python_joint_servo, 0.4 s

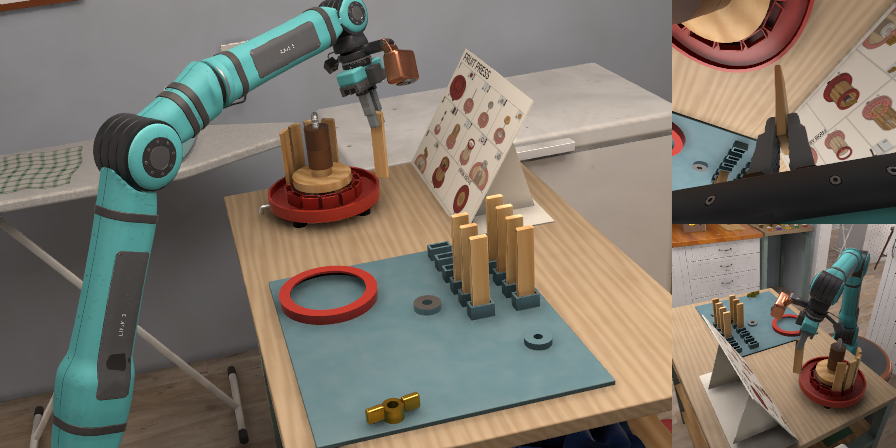R joints -42 20 64 -15 93 80, 695 496 201, 21 -17 -96, 63 77 0, 10. Base. Camera 486 -1265 820, 5 90 -43, 99 -11 -11
arm.servo_j([-0.737, 0.355, 1.116, -0.268, 1.624, 1.403])
arm.gripper.move(0.010)
base.move(0.000, 0.000, 0.000)

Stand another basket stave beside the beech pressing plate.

arm.servo_j([-0.852, 0.440, 0.988, -0.262, 1.763, 1.743])
arm.gripper.move(0.000)
